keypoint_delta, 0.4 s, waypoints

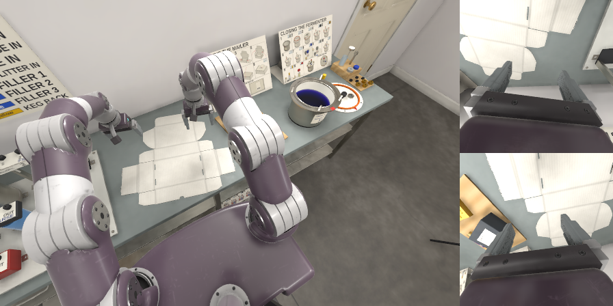R -131 654 551, 1 100 0, -97 1 -22, 94. L -423 647 484, -4 98 21, -97 0 -22, 94. Base. Head -29 58. Camera 849, 0 85 52, 100 0 0

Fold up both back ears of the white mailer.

R500602500 L500600500 B500500500
